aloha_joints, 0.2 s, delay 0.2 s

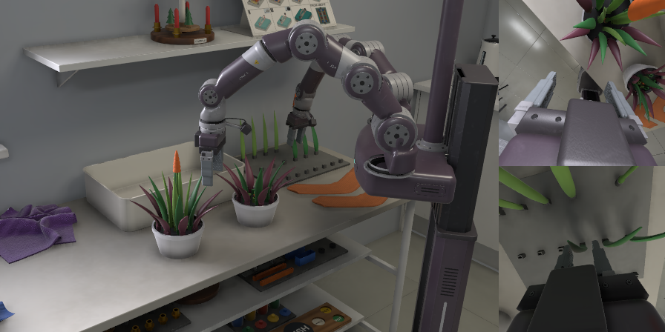R joints 51 59 20 66 6 23 -16, 403 -593 92, 16 -13 -98, -64 -77 0, 39. L joints 6 37 8 84 0 51 -6, 523 236 284, 0 0 -100, 0 -100 0, 94. Torso joints 795. Base. Camera 143 1649 922, 18 -90 -39, -98 -20 2
[0.105, 0.643, 0.146, 1.468, 0.000, 0.883, -0.106, 1.00, 0.885, 1.037, 0.349, 1.145, 0.097, 0.409, -0.274, 0.41, 0.795, 0.000, 0.000, 0.000]

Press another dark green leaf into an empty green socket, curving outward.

[0.105, 0.644, 0.146, 1.467, -0.001, 0.884, -0.105, 1.00, 0.885, 1.045, 0.348, 1.138, 0.097, 0.407, -0.273, 0.00, 0.795, 0.000, 0.000, 0.000]
